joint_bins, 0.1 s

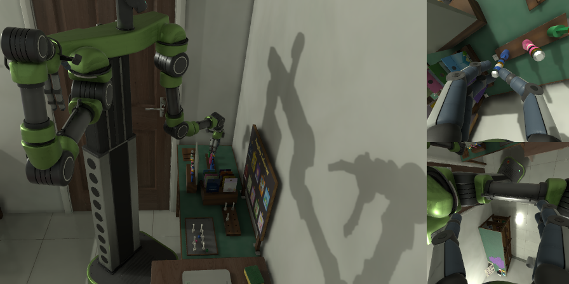R joints 58 78 109 4 108 -3, 188 -404 1703, -23 36 -90, 56 -71 -43, 126, tips 0 -75 146, 12 74 147, -12 74 147. L joints 82 1 82 -8 -58 -162, 135 610 887, 3 -24 -97, -11 97 -24, 7, tips 0 10 146, 12 -19 149, -12 -10 147. Torso joints 832. Base. Camera 1021 -940 2165, -42 71 -56, 83 55 9

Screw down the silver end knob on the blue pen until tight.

128 128 128 128 128 128 255 128 128 128 128 128 128 128 128 128 128 128 128 128 128 128 3 128 129 129 128 124 129 128 126 130 128 128 128 128
